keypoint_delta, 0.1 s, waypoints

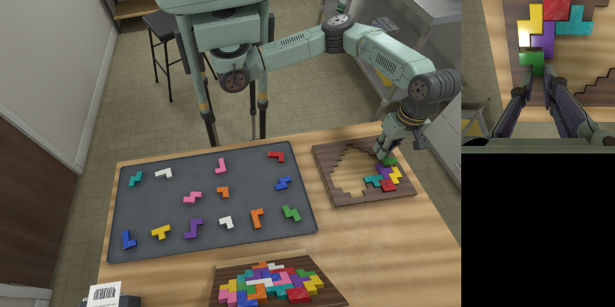R 404 648 412, 0 100 0, -99 0 -13, 16. Base. Camera 704, -8 83 55, 100 10 0

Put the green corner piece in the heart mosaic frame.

R504504498493500499507500501 B500500500
